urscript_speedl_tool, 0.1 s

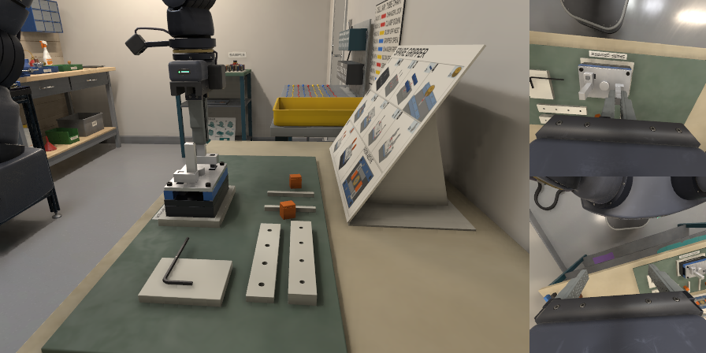R -372 -55 212, 0 100 0, 31 0 95, 110. L -109 138 556, 0 100 0, 9 0 100, 9. Base. Camera 266, 0 36 93, 100 1 0

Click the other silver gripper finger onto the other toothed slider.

speedl(in_tool([0.000, 0.000, 0.000, 0.00, 0.00, 0.00]), a=5) # right
rq_move(0) # right
speedl(in_tool([-0.001, 0.000, 0.029, 0.00, 0.00, 0.00]), a=5) # left
rq_move(255) # left
set_base([0.000, 0.000, 0.00])
